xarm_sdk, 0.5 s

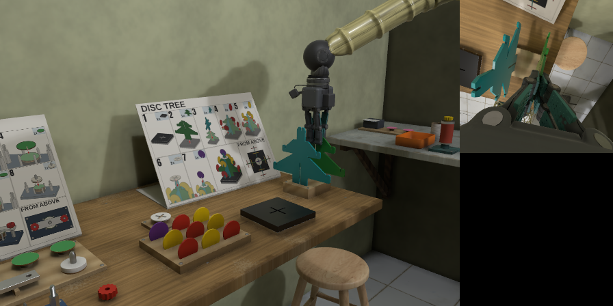R 689 20 154, -1 1 -100, 15 -99 -1, 3. Camera -110 862 411, 80 -54 -25, -56 -83 -2
arm.set_servo_cartesian([689.0, 20.1, 154.4, -179.3, 0.3, 8.5])
arm.set_gripper_position(25)

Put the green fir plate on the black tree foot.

arm.set_servo_cartesian([689.0, 20.2, 257.8, -179.3, 0.3, 8.5])
arm.set_gripper_position(0)
